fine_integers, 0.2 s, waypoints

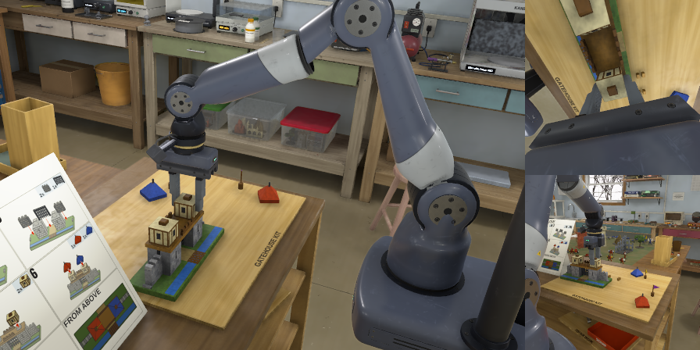R 536 105 114, 0 0 -100, 100 7 0, 40. Base. Camera 119 879 622, 29 -85 -45, -93 -35 7
53630,10495,11383,21460,22929,-84,4034,0,0,0

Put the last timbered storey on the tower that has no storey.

53565,10541,11316,21458,22932,-72,5035,5,-8,1
